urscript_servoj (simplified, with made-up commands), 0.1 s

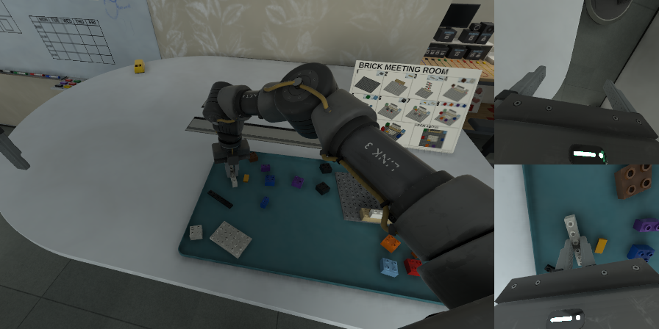R joints 95 -3 -128 50 -62 28 -30, 654 -104 25, 0 0 -100, -3 -100 0, 15. L joints 148 38 -133 116 -70 38 -138, 450 320 307, 0 0 -100, -90 43 0, 110. Torso joints 932. Base. Camera 130 -21 581, 69 -18 -70, -25 -97 0
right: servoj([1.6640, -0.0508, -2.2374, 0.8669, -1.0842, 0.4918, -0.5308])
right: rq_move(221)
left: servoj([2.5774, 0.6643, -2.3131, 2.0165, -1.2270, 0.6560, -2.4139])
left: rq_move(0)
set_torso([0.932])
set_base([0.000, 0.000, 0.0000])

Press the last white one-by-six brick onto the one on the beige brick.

right: rq_move(254)
